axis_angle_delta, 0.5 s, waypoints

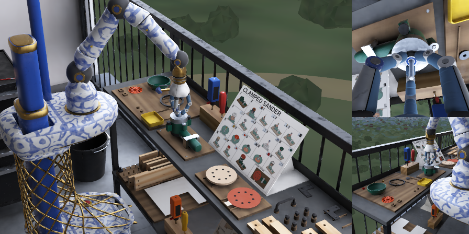R 412 -248 125, -1 0 -100, 73 69 -1, 17, tips 0 -15 146, 15 8 146, -14 9 146. Base. Camera -596 -2048 1298, 42 76 -50, 88 -48 0

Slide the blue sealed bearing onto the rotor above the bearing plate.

position: 0.0 0.0 -0.1; gripper: 1.9; thumb: 0.0 -0.2 0.0; index: 0.1 0.1 0.0; middle: -0.1 0.1 0.0
base: 0.0 0.0 0.0
